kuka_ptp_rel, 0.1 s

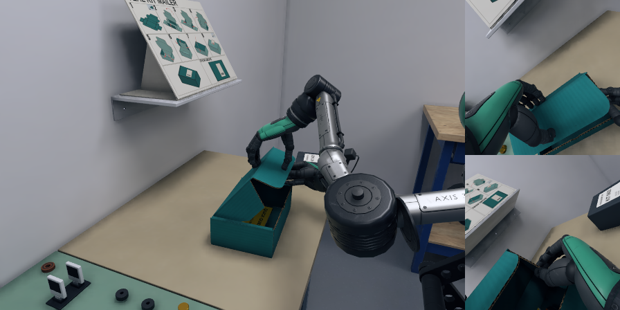R joints 1 11 -28 113 -65 -47 156, 542 -114 124, 91 41 -5, 41 -91 2, 0, tips 16 41 125, 19 54 125, 5 54 125, -12 47 121, -27 56 110. L joints 74 19 -61 99 35 -100 65, 536 5 198, 3 1 -100, -100 -8 -3, 55, tips 14 -12 124, 21 -82 126, 4 -82 125, -13 -82 122, -27 -84 109. Torso joints 290. Base. Camera 301 741 521, 39 -84 -37, -90 -43 1

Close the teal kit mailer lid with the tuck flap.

R: SET_thumb({thumb_x -0.5, thumb_y -12.5, thumb_z 5.0})
R: SET_index({index_x -0.1, index_y 7.4, index_z 3.0})
R: SET_middle({middle_x 0.4, middle_y 5.0, middle_z 2.5})
R: SET_little({little_x 8.0, little_y 1.3, little_z 0.1})
L: GRIP(53.1)
